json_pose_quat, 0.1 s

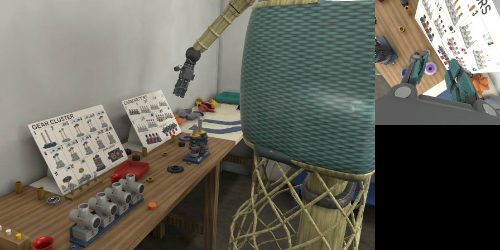R 768 -364 284, 21 28 -94, 78 -62 0, 49. Base. Camera -266 1046 601, 54 -79 -28, -82 -57 2
{"arm": {"position": [0.768, -0.364, 0.284], "rotation": [0.079, -0.886, -0.428, -0.159], "gripper": 0.049}, "base": [0.000, 0.000, 0.000]}

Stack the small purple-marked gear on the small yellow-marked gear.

{"arm": {"position": [0.814, -0.391, 0.291], "rotation": [0.082, -0.904, -0.371, -0.197]}}
